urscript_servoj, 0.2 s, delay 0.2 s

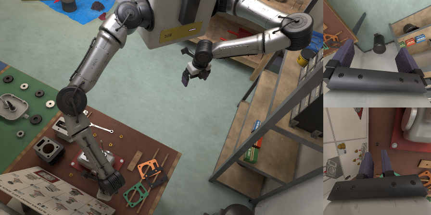R joints 56 55 -86 66 71 -74 -35, 492 -526 92, -18 -22 -96, -79 62 1, 20. L joints 107 7 -116 138 -96 62 -52, 250 12 319, 0 0 -100, 0 100 0, 94. Torso joints 517. Base. Camera 774 -526 1164, -44 33 -84, 44 89 12
servoj([0.9842, 0.9548, -1.5042, 1.1557, 1.2360, -1.2953, -0.6076]) # right
rq_move(200) # right
servoj([1.8672, 0.1293, -2.0281, 2.4112, -1.6802, 1.0760, -0.9005]) # left
rq_move(0) # left
set_torso([0.517])
set_base([0.000, 0.000, 0.0000])

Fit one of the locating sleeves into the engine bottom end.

servoj([0.9349, 0.8989, -1.5001, 1.0582, 1.2268, -1.2321, -0.6328]) # right
servoj([1.8666, 0.1291, -2.0284, 2.4110, -1.6812, 1.0754, -0.9003]) # left
set_base([0.000, 0.000, -0.0001])
